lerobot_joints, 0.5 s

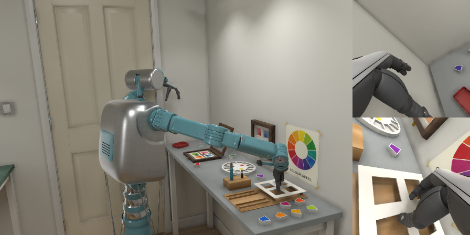R joints 70 79 -82 48 139 -57 -78, 447 -640 36, 0 -1 -100, 88 47 -1, 19, tips 15 23 125, 15 71 125, 6 44 67. L joints 107 60 -58 90 76 -96 26, 551 380 373, 0 0 -100, -100 0 0, 96, tips 15 12 123, 21 -106 124, 4 -106 125. Torso joints 258. Base. Camera -629 -1401 622, 55 81 -18, 82 -57 -5
{"right_j1.pos": 70.1, "right_j2.pos": 79.3, "right_j3.pos": -81.8, "right_j4.pos": 48.2, "right_j5.pos": 138.5, "right_j6.pos": -57.4, "right_j7.pos": -78.4, "right_grip.pos": 20, "right_thumb_x.pos": 15.1, "right_thumb_y.pos": 23.5, "right_thumb_z.pos": 124.5, "right_index_x.pos": 15.3, "right_index_y.pos": 71.4, "right_index_z.pos": 125.4, "right_middle_x.pos": 6.1, "right_middle_y.pos": 44.4, "right_middle_z.pos": 66.9, "left_j1.pos": 106.9, "left_j2.pos": 59.9, "left_j3.pos": -57.6, "left_j4.pos": 90.3, "left_j5.pos": 75.6, "left_j6.pos": -95.9, "left_j7.pos": 25.5, "left_grip.pos": 100, "left_thumb_x.pos": 15.2, "left_thumb_y.pos": 12.0, "left_thumb_z.pos": 123.1, "left_index_x.pos": 21.2, "left_index_y.pos": -105.7, "left_index_z.pos": 124.2, "left_middle_x.pos": 4.1, "left_middle_y.pos": -106.2, "left_middle_z.pos": 125.3, "t1.pos": 257.8, "forward.pos": 0.0, "left.pos": 0.0, "turn_left.pos": 0.0}

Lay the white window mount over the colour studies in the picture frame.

{"right_j1.pos": 74.3, "right_j2.pos": 96.4, "right_j3.pos": -74.8, "right_j4.pos": 84.5, "right_j5.pos": 122.5, "right_j6.pos": -54.0, "right_j7.pos": -51.7, "right_grip.pos": 4, "right_thumb_x.pos": 15.4, "right_thumb_y.pos": 29.6, "right_thumb_z.pos": 123.5, "right_index_x.pos": 15.3, "right_index_y.pos": 66.0, "right_index_z.pos": 124.4, "right_middle_x.pos": 6.2, "right_middle_y.pos": 44.4, "right_middle_z.pos": 66.7, "left_j1.pos": 106.9, "left_j2.pos": 59.9, "left_j3.pos": -57.6, "left_j4.pos": 90.2, "left_j5.pos": 75.6, "left_j6.pos": -95.9, "left_j7.pos": 25.5, "left_grip.pos": 100, "left_thumb_x.pos": 15.2, "left_thumb_y.pos": 12.0, "left_thumb_z.pos": 123.1, "left_index_x.pos": 21.2, "left_index_y.pos": -105.7, "left_index_z.pos": 124.2, "left_middle_x.pos": 4.1, "left_middle_y.pos": -106.2, "left_middle_z.pos": 125.3, "t1.pos": 257.8, "forward.pos": 0.0, "left.pos": -0.2, "turn_left.pos": 0.0}
